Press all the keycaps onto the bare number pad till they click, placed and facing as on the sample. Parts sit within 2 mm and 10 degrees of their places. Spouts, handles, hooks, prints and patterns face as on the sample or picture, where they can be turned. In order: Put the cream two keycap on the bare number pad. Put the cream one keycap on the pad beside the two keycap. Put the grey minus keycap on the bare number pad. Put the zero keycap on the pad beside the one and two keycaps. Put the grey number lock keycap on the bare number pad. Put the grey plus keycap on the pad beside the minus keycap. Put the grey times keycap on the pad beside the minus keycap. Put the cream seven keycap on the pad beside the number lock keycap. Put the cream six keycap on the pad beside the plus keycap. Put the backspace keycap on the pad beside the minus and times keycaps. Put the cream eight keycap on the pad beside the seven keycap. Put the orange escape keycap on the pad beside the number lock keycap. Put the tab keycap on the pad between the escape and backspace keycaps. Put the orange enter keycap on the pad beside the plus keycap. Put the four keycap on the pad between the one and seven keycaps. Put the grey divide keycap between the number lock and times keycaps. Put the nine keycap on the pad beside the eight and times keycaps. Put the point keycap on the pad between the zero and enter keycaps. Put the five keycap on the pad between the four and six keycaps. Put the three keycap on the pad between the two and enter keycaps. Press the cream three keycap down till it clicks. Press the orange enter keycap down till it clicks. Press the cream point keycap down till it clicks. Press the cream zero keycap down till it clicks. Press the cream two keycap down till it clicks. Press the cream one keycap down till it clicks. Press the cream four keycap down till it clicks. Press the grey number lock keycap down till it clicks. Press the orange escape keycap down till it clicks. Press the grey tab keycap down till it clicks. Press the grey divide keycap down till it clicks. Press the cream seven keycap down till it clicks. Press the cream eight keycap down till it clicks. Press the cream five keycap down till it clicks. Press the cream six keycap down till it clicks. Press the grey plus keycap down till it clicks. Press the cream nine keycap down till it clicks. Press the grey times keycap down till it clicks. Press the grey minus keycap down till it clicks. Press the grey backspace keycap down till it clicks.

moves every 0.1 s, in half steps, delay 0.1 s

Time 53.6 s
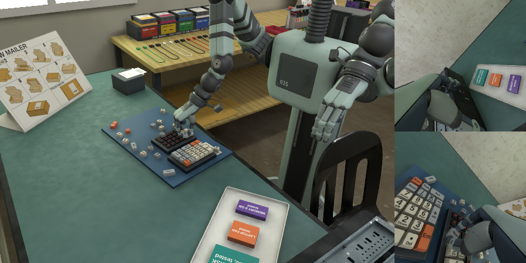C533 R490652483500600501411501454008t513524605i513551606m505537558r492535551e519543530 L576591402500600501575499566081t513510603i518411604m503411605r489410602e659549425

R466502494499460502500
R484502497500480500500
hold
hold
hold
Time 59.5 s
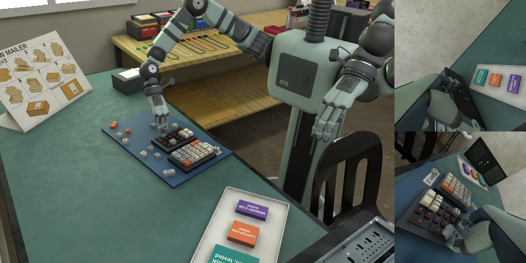C533 R476651496500600500552500414008t513523605i513551606m505537558r492535551e501557546 L576591403500600501575499566081t513510603i518411604m503411605r489410602e659549425

R518504510500472500500
R508502506500488500500
hold
hold
hold
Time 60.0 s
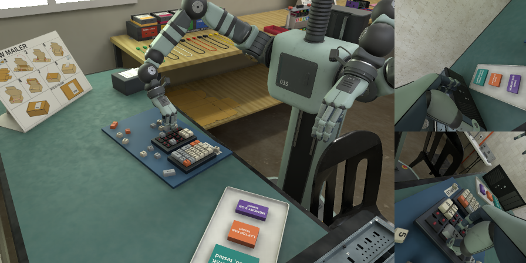C533 R479652498500600500568500427008t513523605i513551606m505537558r492535551e501557544 L576591403500600501575499566081t513510603i518411604m503411605r489410602e659549425

R501508498t500503499i500498499
R499518497501502498500t500499500i500499500
R501516498i500501500
R500508500t500499500
R502504501t500499500i500501500
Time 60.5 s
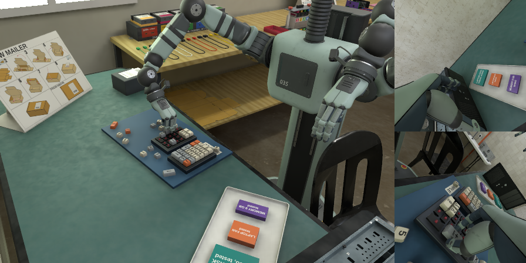C533 R479656497501600500567500426010t513522605i513552606m505537558r492535551e500560543 L576591402500600501575499566081t513510603i518411604m503411605r489410602e659549425

Rt500499500i500502500
Rt500496500i499505500
R502496501t500495500i499508500m500500502r500500502
R502486501t500497500r500499503
R500478500499502502500t500499500r500499503
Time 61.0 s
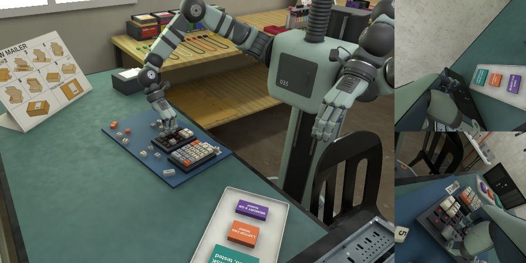C533 R479655497500600500567500426018t512518605i512559606m505537559r492534553e500559544 L576591403500600501575499566081t513510603i518411604m503411605r489410602e659549425

R490476489499504502500t500501500m500500502r500500502
R477478472500508500500
R462488453500514500500r500500501
R449500438500520500500i500499500m500500501
R449514438500520500500m500500501
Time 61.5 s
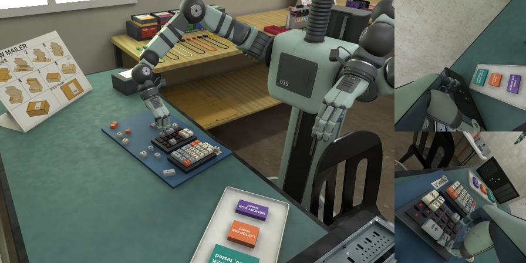C533 R471651487500600501559500419017t513518605i512560606m505537561r492534555e498564542 L576591403500600501575499566081t513510603i518411604m503411605r489410602e659549425

R457526448500516500500
R475536472499510502500
R491538490
R499524497
hold
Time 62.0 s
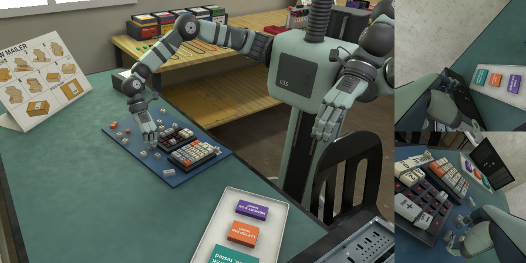C533 R464659480500600500552500415017t513518605i512560606m505537562r492534555e495575537 L576591403500600501575499566081t513510603i518411604m503411605r489410602e659549425

R502500501
hold
R502500501t500503500i500496500
R500508500t500506500i501492500
R500516500
R500514500t500505500i501492500
Rt500505500i501493500
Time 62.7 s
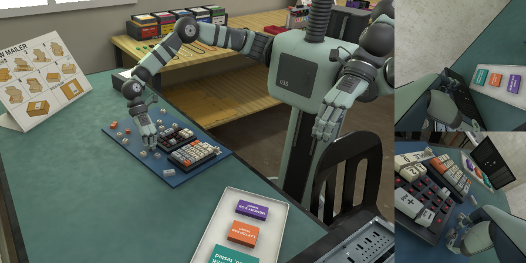C533 R464662479500600500552500415009t513523605i513553606m505537562r492534555e494577537 L576591403500600501575499566081t513510603i518411604m503411605r489410602e659549425

R501502503500502500500t500502499i500496499
Rt500505498i500495497m500500499r500500499
Rm500500497r500500498
R501498503i501495498
R501482503500502500500m500500497r500500498
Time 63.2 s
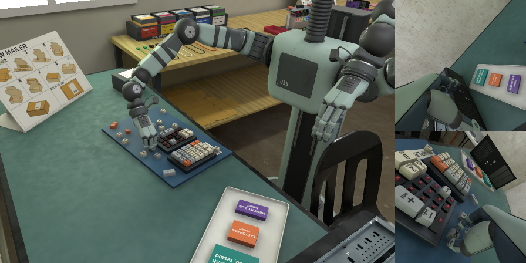C533 R464663479500600500552500414007t513524604i513551605m505537560r492534554e494577537 L576591402500600501575499566081t513510603i518411604m503411605r489410602e659549425

R503462503500508500500
R511448509500528500500
R520446515500550500500m500500499r500501498e527418538
R527464518500572500500
R530486522499588502500
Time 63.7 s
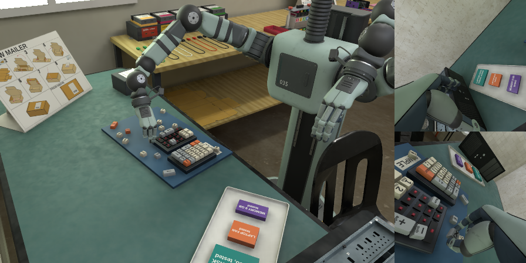C533 R466652481500600500525500403008t512524604i513551605m505537558r492534552e500560544 L576592403500600501575499566081t513510603i518411604m503411605r489410602e659549426

R531498524499594502500
R533500525500596500500
R530500522500590500500
R526502520501580503500
R518502514499556502500
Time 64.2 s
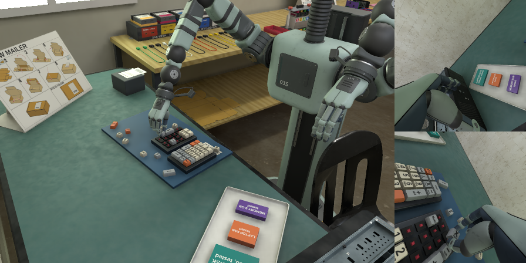C533 R475651487501600500442500419008t512524604i513551605m505537558r492535551e511546544 L576591403500600501575499566081t513510603i518411604m503411605r489410602e659549426

R510502507499530502500
R503502503500514500500
R501502503
hold
hold
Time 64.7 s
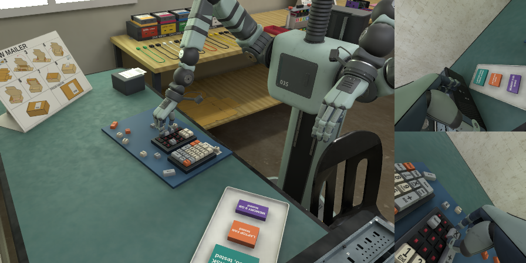C533 R477652489500600500426500433008t512524604i513551605m505537558r492535551e513545540 L576591402500600501575499566081t513510603i518411604m503411605r489410602e659549425

R500508500500502500500t501503499i500497499
R501518498500504500500t500501500i500499500
R501518498t500499500i500501500
R502510501
R501504503t500499500i500501500
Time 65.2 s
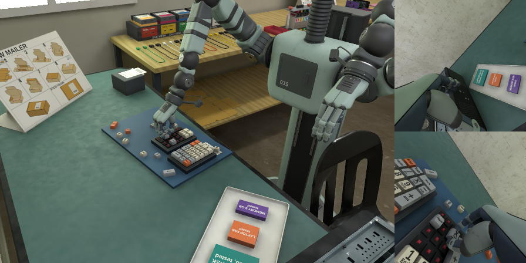C533 R477656488500600500425500434010t512522604i513552605m505537558r492535551e512547538 L576592402500600501575499566081t513510603i518411604m503411605r489410602e659549426

Rt500499500i500501500
Rt500497500i500503500
R502496501t500495500i500507500m500500501r500500501
R502488501t500496500m500499503r500499503
R500478504500504500500t500499500r500499504
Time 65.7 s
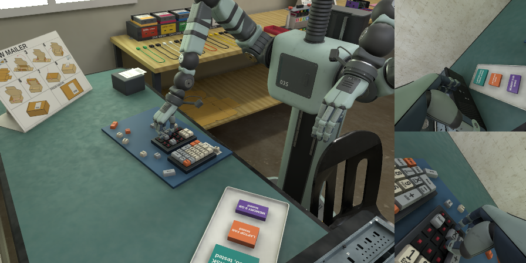C533 R477655488500600500425500434016t512518604i513558605m505537559r492534552e512546538 L576591402500600501575499566081t513510603i518411604m503411605r489410602e659549425

R497476521500514500500m500499503
R491478540500528500500m500500502
R484488567500548500500r500500501
R478496591499564502500
R475498601499572502500
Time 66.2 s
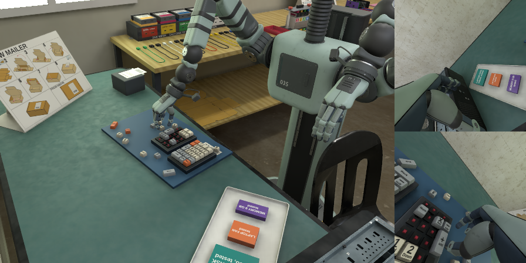C533 R473651502500600500407500464017t512519604i513560606m505536562r492534555e516542540 L576591402500600501575499566081t513510603i518411604m503411605r489410602e659549425

R475500601500574500500
R478512589500566500500
R483526573502552501500
R489538545502532501500
R496540520500514500500
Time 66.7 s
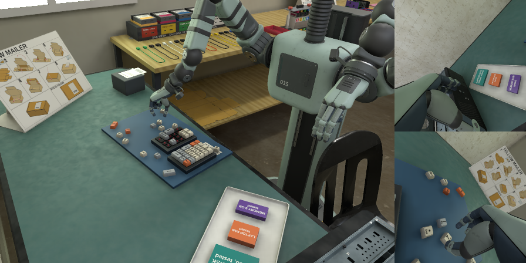C533 R467656523500600500401500517017t512519604i513560606m505536562r492534555e514545537 L576591402500600501575499566081t513510603i518411604m503411605r489410602e659549425

R499524506
hold
R502500501
hold
R502502501t500501500i499498500
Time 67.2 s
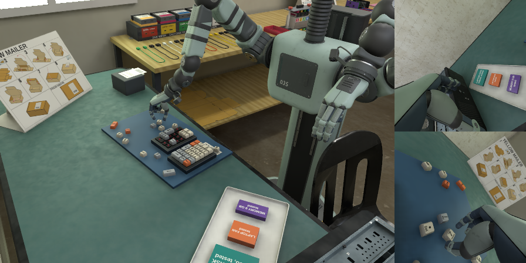C533 R467660524500600500402500519017t512519604i513560606m505536562r492534555e512547536 L576591403500600501575499566081t513510603i518411604m503411605r489410602e659549425

R502510501t500505500i499495500
R503518499i499494500
R501514498499500502500t500504500i500494500
R500506500t500504500i501493500
R501502503i501493500
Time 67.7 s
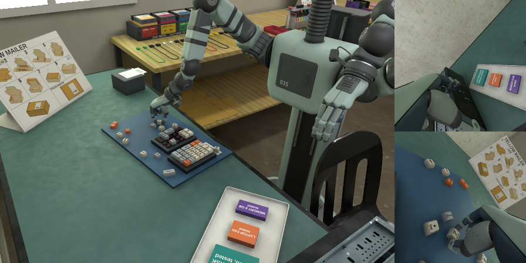C533 R467663524500600500402500519008t512524604i513553606m505536562r492534555e510550534 L576591402500600501575499566081t513510603i518411604m503411605r489410602e659549426

Rt500499500i500497499
Rt501503499i501494498m500500499r500500499
R502498501t501504499i501495498m500500498r500500498
R503482499500502500500t501507499i501495499m500500497r500500497
R505462493500504500500
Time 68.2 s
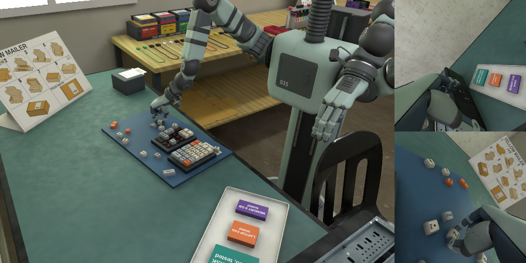C533 R467661523500600500402500519008t513523604i513551606m506536560r492534553e511549534 L576592402500600501575499566081t513510603i518411604m503411605r489410602e659549426

R516448474500512500500t500506499m500500498r500500498
R525444452500524500500t500505499m500500498r500501498
R536462428500534500500
R542484414500542500500
R545498408500546500500
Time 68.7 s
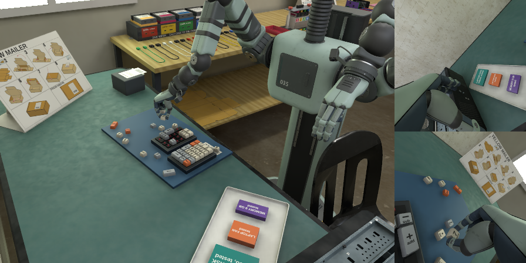C533 R475651508500600500410500543007t513524605i513551606m506537558r492535551e523544522 L576591402500600501575499566081t513510603i518411604m503411605r489410602e659549426

R547500407499546502500
R546502415499542502500
R541502426498536499500
R527504449498526499500
R514504473500514500500
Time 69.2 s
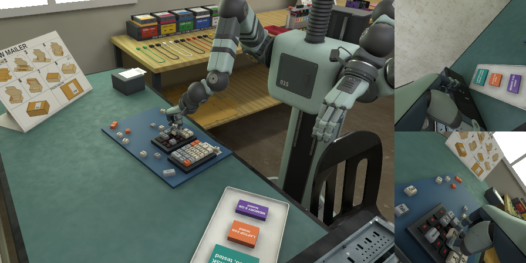C533 R486652486500600500431500572007t513524605i513551606m506537557r492535551e531553505 L576592402500600501575499566081t513510603i518411604m503411605r489410602e659549426

R506502492
R502500501498502499500
hold
hold
hold
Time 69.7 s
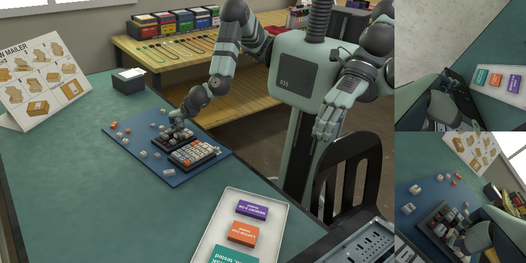C533 R487652485500600500433500574007t513524605i513551606m506537557r492535551e531554504 L576592402500600501575499566081t513510603i518411604m503411605r489410602e659549426

hold
hold
R498498504
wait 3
R499512502500504500500t500502499i500497499
R498524504500508500500t500501500i500499500
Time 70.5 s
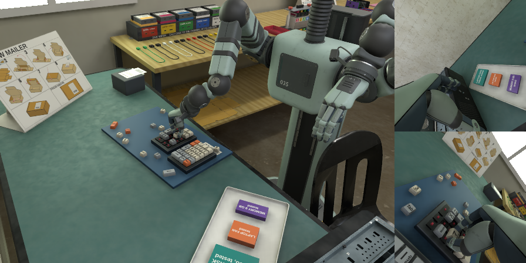C533 R487652485500600500433500574007t513524605i513551606m506537557r492535551e531555504 L576591402500600501575499566081t513510603i518411604m503411605r489410602e659549426

R498522504t500499500i500501500
R499512502
R501504503t500499500i500501500
Rt500499500i500502500
Rt500495500i499505500
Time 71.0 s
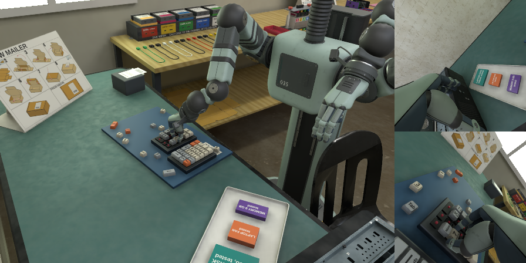C533 R486656485500600500436500577010t513522605i513553606m506537557r492535551e530558503 L576592402500600501575499566081t513510603i518411604m503411605r489410602e659549426

R501498503t500494500i499508500m500500502r500499502
R501488503t500496500i500506500r500499503
R504478502500502500500t500500499i500503499r500499504
R518476499500516500500t500501500m500500502
R539480495500534500500t500501500m500500503
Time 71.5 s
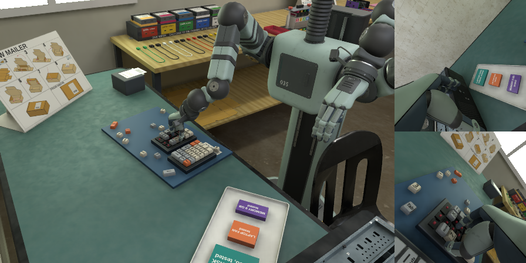C533 R487653485500600500437500578017t513518604i513560606m506537559r492534554e531556503 L576592402500600501575499566081t513510603i518411604m503411605r489410602e659549426

R565488491500556500500
R588496488500576500500
R600502487500586500500
R600504487498588499500
R587512490498578499500e465524504
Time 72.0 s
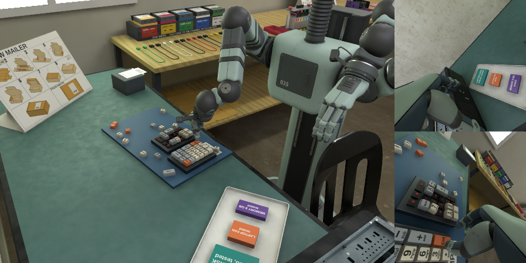C533 R509652482500600500497500600017t513519605i513560605m506536562r492534555e530561500 L576592402500600501575499566081t513510603i518411604m503411605r489410602e659549426

R570524494500562500500e462528507
R545534498500538500500
R520536500500518500500
R506522501
R501508503
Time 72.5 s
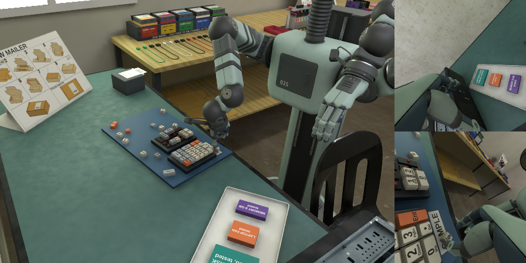C533 R522659480500600501537500593017t513519605i513560605m506536562r492534555e523568501 L576592402500600501575499566081t513510603i518411604m503411605r489410602e659549426

hold
hold
R498512504t500502500i500499500
R499524502t500505500i500496500
R499518502t500505500
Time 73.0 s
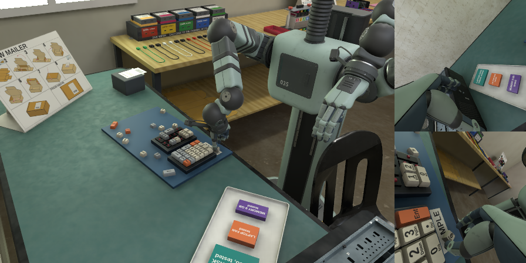C533 R522661480500600500537500593016t513519605i513560605m506536562r492534555e522570501 L576591402500600501575499566081t513510603i518411604m503411605r489410602e659549426

R499508502500498500500t500505500i500496500
Rt500504500i500496500
Rt500504500i500496500
Rt499505500i500495500
R500498504t500506499i501495500
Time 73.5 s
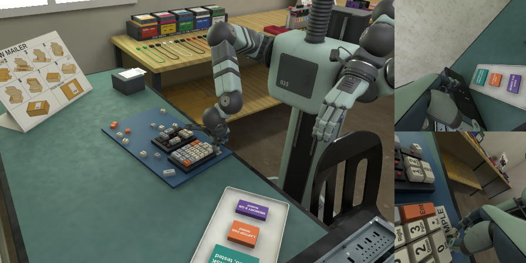C533 R522663480500600500536500593008t513524605i513553605m506536562r492534555e522571500 L576592402500600501575499566081t513510603i518411604m503411605r489410602e659549426

R500482504500498500500t500504499i500498500
R498464505500494500500t501506498i501496498m500500499r500500499
R490448509500474500500t501505498m500500497r500500498
R479444513501452498500t501506498i501493498
R467462516500432500500t500506499i500494499m500500497r500500498
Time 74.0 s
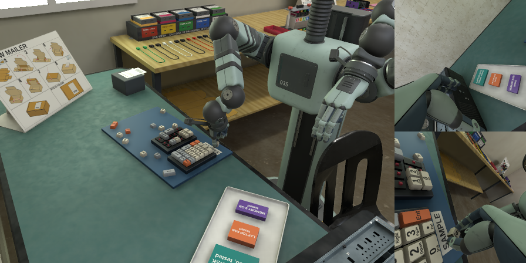C533 R520654481500600500523500597006t513526604i513553605m506537560r492534554e529562501 L576591402500600501575499566081t513510603i518411604m503411605r489410602e659549426

R459484519500418500500
R455496522500410500500
R454500521500408500500m500500499r500501499
R455500522500410500500
R455498522500410500500
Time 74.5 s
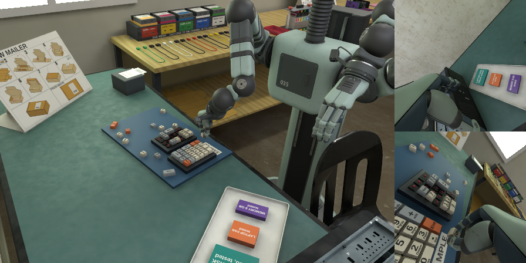C533 R508651485500600500445500583006t513526605i513553606m506537558r492534552e537550505 L576592402500600501575499566081t513510603i518411604m503411605r489410602e659549426

R455498522500410500500
R456498520502410501500
R456500520500410500500
R456500520501410498500
R456500520500412500500
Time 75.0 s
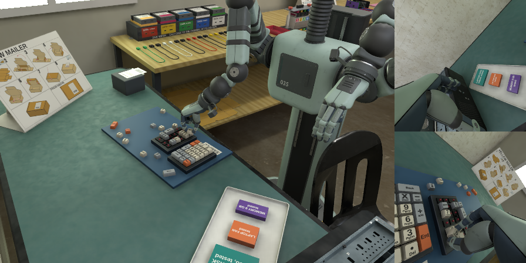C533 R496651491501600500401501512006t513526605i513553606m506537558r492535551e532542517 L576592402500600501575499566081t513510603i518411604m503411605r489410602e659549426

R459500519500416500500
R461502518500420500500e431498603
R464502517500424500500e437506603
R473504512500442500500e453512582
R483504508500464500500e469514550
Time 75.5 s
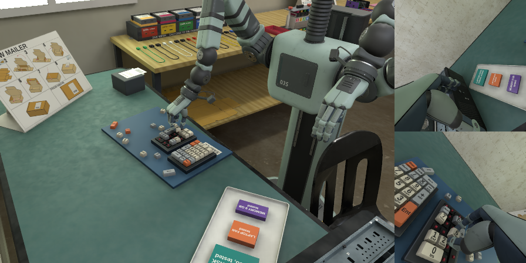C533 R485652495500600500421500439006t513526605i513553606m506537558r492535551e515542543 L576591403500600501575499566081t513510603i518411604m503411605r489410602e659549425

R494502504500482500500
hold
hold
hold
hold
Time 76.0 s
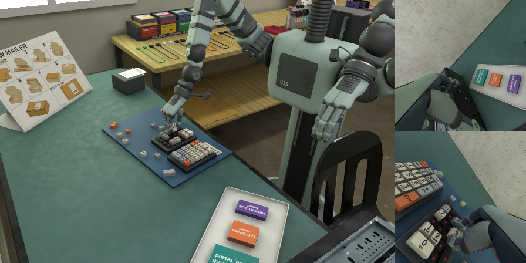C533 R484652496500600500426500433006t513526605i513553606m506537558r492535551e513543546 L576591402500600501575499566081t513510603i518411604m503411605r489410602e659549425

hold
hold
R502500501
hold
R502498501
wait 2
R504510502497498501500t501504499i501496499
R504518502495498502500t500501500i500499500
R504516502496498500500t500499500i500501500
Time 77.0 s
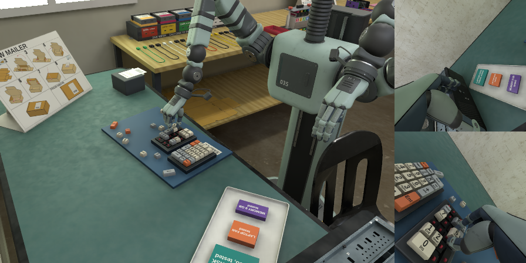C533 R484654495500600499427499432006t513526605i513553606m506537558r492535551e512544546 L576591402500600501575499566081t513510603i518411604m503411605r489410602e659549425

R501510503
Rt500499500i500501500
R502500501t500499500i500501500
Rt500496500i500504500
R502498501t500493500i500507500m500500502r500500502
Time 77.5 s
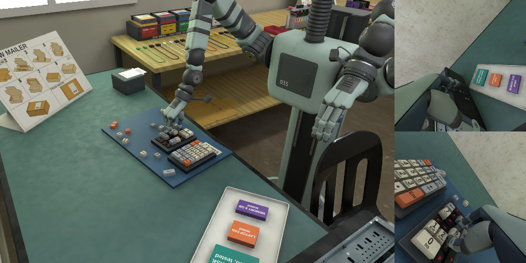C533 R484656495500600497427498432009t513524605i513555606m506537558r492535551e511545546 L576591402500600501575499566081t513510603i518411604m503411605r489410602e659549425

R500488500503500499500t500491500i500509500m500499503r500499503
R501478498505502498500t500490499i500510499
R501474483504506500500t500490499i500509499m499500503r500500502
R499478462502510501500i500506500
R494486434502520501500t500496500
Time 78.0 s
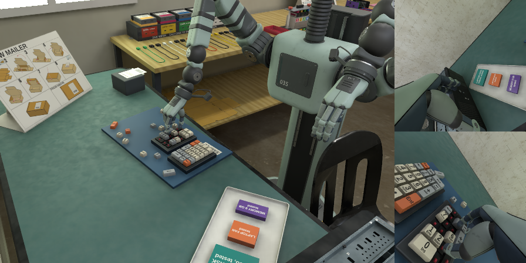C533 R484651492500600500425500434028t512511604i513568605m505536561r492534555e515542541 L576591403500600501575499566081t513510603i518411604m503411605r489410602e659549425

R492496409500528500500t500499500
R495498397499530502500
R496498395499530502500
R496498395499530502500
R495500397497530501500
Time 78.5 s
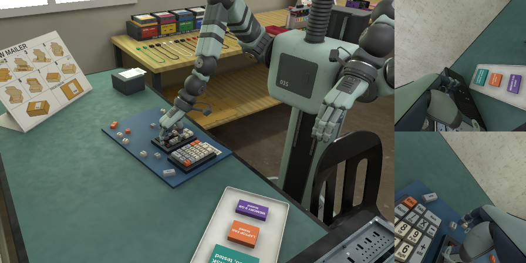C533 R483651466500600501411501455031t512509604i513570606m505536562r492534555e525549515 L576592402500600501575499566081t513510603i518411604m503411605r489410602e659549425

R496512409497528501500
R496524429499522502500
R496534459499512502500
R498538484
R499524497498502499500
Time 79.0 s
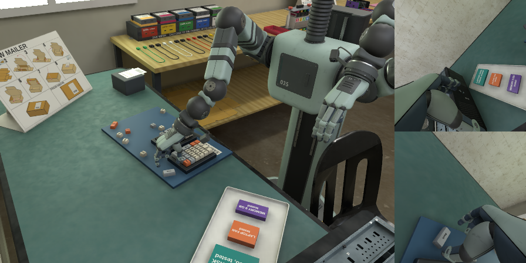C533 R482657447500600501404500474031t512509604i513570606m505536562r492534555e528563500 L576592402500600501575499566081t513510603i518411604m503411605r489410602e659549426

hold
hold
hold
R501512503t500504500i500497500
R500524504t500506500i500496500
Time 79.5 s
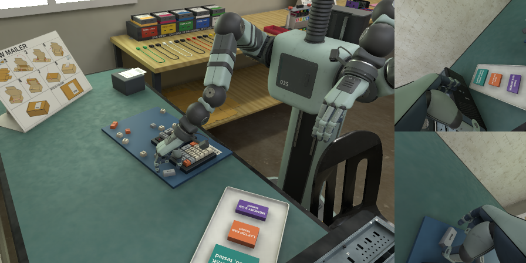C533 R482660446500600500403500474031t512509604i513569606m505536562r492534555e528564500 L576591402500600501575499566081t513510603i518411604m503411605r489410602e659549426

R500520504i500496500
R501508503t500504500i500495500
Rt500504500i500495500
Ri500494500
Rt500504500
R501498503500498500500t500502500i500496499
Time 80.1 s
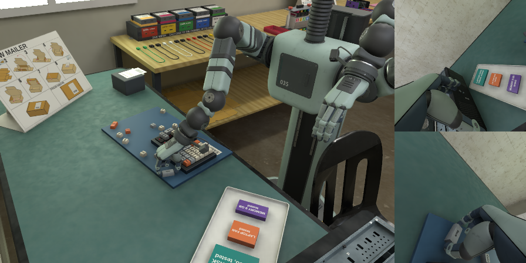C533 R482663447500600500403500474022t512516604i513565606m505536562r492534555e527566499 L576591402500600501575499566081t513510603i518411604m503411605r489410602e659549426

R500482504t500503500i500495499m500500498r500500498
R499462508500492500500t501504500i501493499
R495448522500472500500t501505499m501500497r500500498
R492446538500452500500i501495499r500500498
R487464553501430498500t500505499m500500498
